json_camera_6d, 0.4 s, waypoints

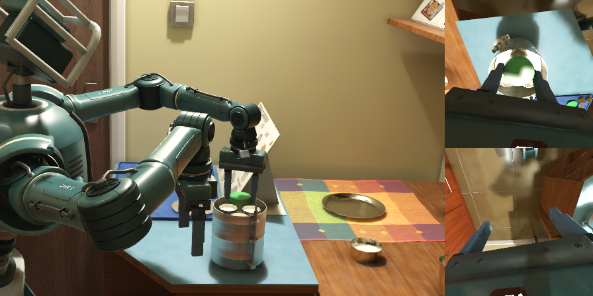R -61 164 1182, -4 95 31, -26 -32 91, 110. L 46 120 1587, -5 95 31, -97 -12 21, 54. Base. Camera 797, 5 -95 -31
{"right": {"position": [-0.061, 0.164, 1.182], "rotation": [-0.965, 0.040, -0.258, -0.257, -0.316, 0.913], "gripper": 0.110}, "left": {"position": [0.046, 0.120, 1.587], "rotation": [-0.237, 0.289, -0.927, -0.970, -0.117, 0.212], "gripper": 0.054}, "base": [0.000, 0.000, 0.000]}

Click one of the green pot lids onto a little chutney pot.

{"right": {"position": [-0.061, 0.165, 1.182], "rotation": [-0.965, 0.035, -0.259, -0.257, -0.309, 0.916], "gripper": 0.110}, "left": {"position": [0.045, 0.151, 1.597], "rotation": [-0.240, 0.289, -0.927, -0.970, -0.117, 0.214], "gripper": 0.045}, "base": [0.000, 0.000, 0.000]}
